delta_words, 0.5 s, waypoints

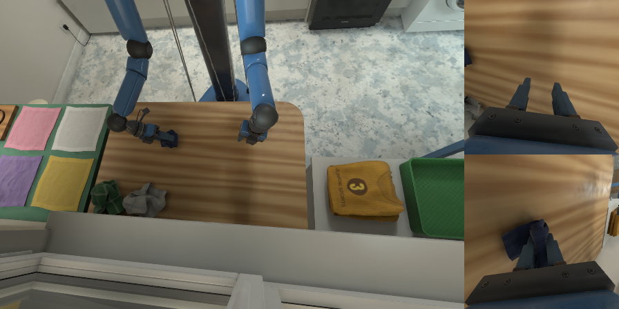R -392 849 373, 64 77 -2, 77 -64 -3, 23. L -36 788 328, -31 95 7, 93 31 -20, 44. Base. Camera 1028, -11 94 32, 99 12 0

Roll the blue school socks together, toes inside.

R right 16 down 7 near 1 tipleft 11 close 1 L right 0 B500500500
